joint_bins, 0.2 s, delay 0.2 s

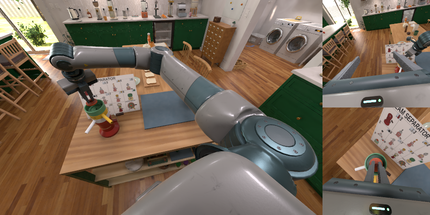R joints 89 15 -80 92 -108 91 63, 683 22 313, 31 7 -95, 22 -97 0, 12. L joints 88 68 -38 132 77 -85 -136, 563 324 616, 85 -23 -47, -28 -96 -3, 128. Torso joints 773. Base. Head -36 48. Camera 120 -43 716, 54 -39 -75, -59 -81 0

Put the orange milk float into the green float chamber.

128 128 128 128 128 128 128 0 128 128 128 128 128 128 128 255 128 128 128 128 128 128
